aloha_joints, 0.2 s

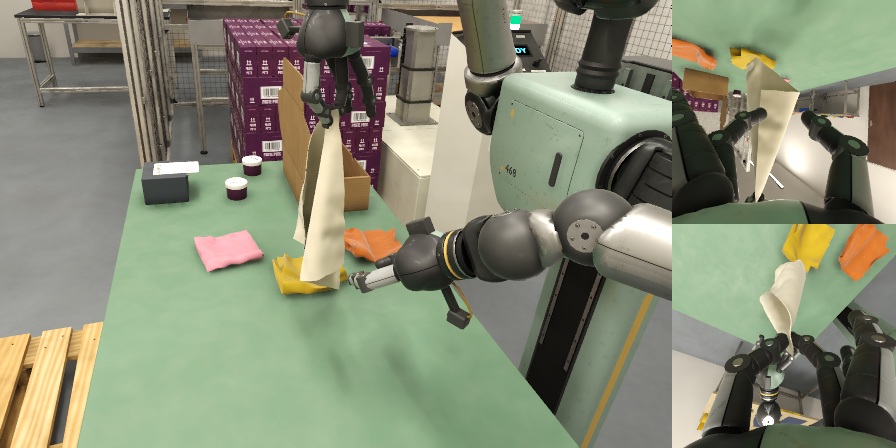R joints 157 -8 -141 73 -48 82 -44, 519 8 380, -4 4 -100, -81 -58 1, 0, tips 0 -3 144, 23 78 145, 0 9 149, -23 78 145. L joints 104 80 -95 135 -39 10 4, 484 144 192, 40 -72 -57, 87 49 -1, 40, tips 0 30 145, 23 -103 129, 0 -28 146, -23 -103 129. Torso joints 654. Base. Camera 708 689 587, -26 -84 -48, -96 27 4
[1.823, 1.391, -1.650, 2.355, -0.677, 0.172, 0.074, 0.31, 0.000, 0.030, 0.145, 0.023, -0.103, 0.129, 0.000, -0.028, 0.146, -0.023, -0.103, 0.129, 2.734, -0.132, -2.454, 1.266, -0.835, 1.431, -0.771, 0.00, 0.000, -0.003, 0.144, 0.023, 0.078, 0.145, 0.000, 0.009, 0.149, -0.023, 0.078, 0.145, 0.654, 0.000, 0.000, 0.000]

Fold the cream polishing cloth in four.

[1.823, 1.391, -1.650, 2.355, -0.677, 0.172, 0.074, 0.32, 0.000, 0.030, 0.145, 0.023, -0.103, 0.129, 0.000, -0.028, 0.146, -0.023, -0.102, 0.129, 2.730, -0.125, -2.431, 1.267, -0.889, 1.408, -0.700, 0.00, 0.000, 0.023, 0.128, 0.023, 0.078, 0.146, 0.000, -0.036, 0.115, -0.023, 0.077, 0.145, 0.654, 0.000, 0.000, 0.000]
